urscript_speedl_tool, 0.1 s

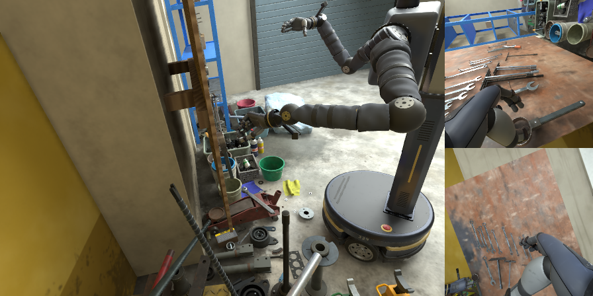R 352 232 1451, -45 34 -83, -86 -42 30, 96, tips 15 -12 123, 21 106 124, 4 106 125, -13 107 122, -28 104 102. L 3 495 859, -86 50 -13, 15 0 -99, 36, tips 15 -22 124, 24 -72 125, 6 -73 125, -10 -40 67, -22 -39 59. Camera 1370, -7 53 85, 99 14 0

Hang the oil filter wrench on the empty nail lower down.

speedl(in_tool([0.000, 0.000, 0.000, 0.00, 0.00, 0.00]), a=5) # right
rq_move(0) # right
set_thumb([0.000, 0.000, 0.000]) # right
set_index([0.000, 0.000, 0.000]) # right
set_middle([0.000, 0.000, 0.000]) # right
set_ring([0.000, 0.000, 0.000]) # right
set_little([0.000, 0.000, 0.000]) # right
speedl(in_tool([0.006, -0.002, 0.018, 0.00, 0.00, 0.00]), a=5) # left
rq_move(160) # left
set_thumb([0.000, 0.000, 0.000]) # left
set_index([0.000, 0.000, 0.000]) # left
set_middle([0.000, 0.000, 0.000]) # left
set_ring([0.000, 0.000, 0.000]) # left
set_little([0.000, 0.000, 0.000]) # left
